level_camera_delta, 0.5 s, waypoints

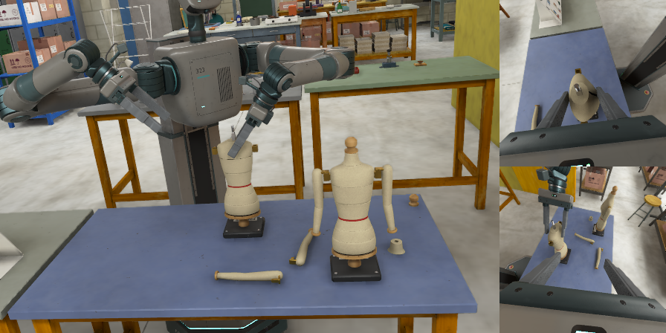R -277 330 1270, 67 74 -1, -2 0 -100, 108. L -95 476 1407, -59 81 7, 11 0 99, 68. Base. Camera 759, -4 36 93, 99 10 0

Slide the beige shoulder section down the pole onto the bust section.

R500500500500500500500 L500500500500500500521 B500500500
